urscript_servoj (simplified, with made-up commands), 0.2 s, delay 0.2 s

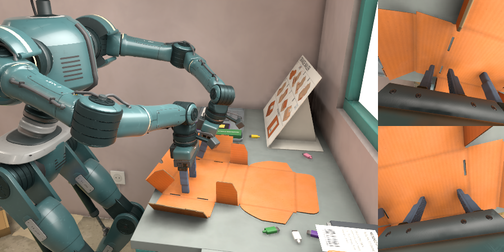R joints 76 21 -99 92 -107 76 -104, 449 -47 15, 6 0 -100, -1 -100 0, 76. L joints 79 24 -98 77 97 -87 52, 454 114 34, -30 1 -95, -1 -100 -1, 32. Torso joints 343. Base. Camera 646 -848 519, -22 90 -37, 97 23 -1
right: servoj([1.3339, 0.3660, -1.7304, 1.6115, -1.8690, 1.3228, -1.8230])
right: rq_move(78)
left: servoj([1.3769, 0.4186, -1.7131, 1.3458, 1.6886, -1.5109, 0.9116])
left: rq_move(180)
set_torso([0.343])
set_base([0.000, 0.000, 0.0000])

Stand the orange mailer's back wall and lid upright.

right: servoj([1.3095, 0.3680, -1.7438, 1.6015, -1.8789, 1.2970, -1.8327])
left: servoj([1.4334, 0.3393, -1.6964, 1.1378, 1.5936, -1.4405, 0.7948])
set_base([0.000, 0.000, -0.0002])
